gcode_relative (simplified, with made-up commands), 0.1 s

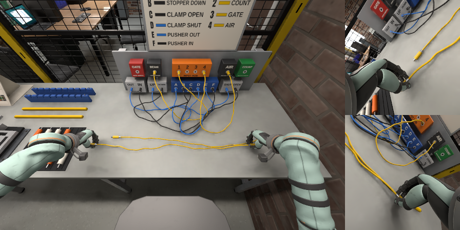R 377 -343 35, 1 -6 -100, 100 9 0, 6, tips 13 29 104, 20 47 105, 5 49 105. L 379 344 35, 0 5 -100, -100 6 0, 6, tips 13 -30 105, 20 -48 105, 5 -50 106. Base. Head 0 45. Camera 131 1 553, 62 0 -78, 0 -100 0

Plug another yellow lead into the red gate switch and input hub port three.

T1 G91 G1 X6.3 Y5.0 Z12.8 A-0.1 B0.0 C3.7 S0.0
T2 G91 G1 X7.0 Y-5.3 Z12.6 A0.0 B0.0 C-3.6 S0.0
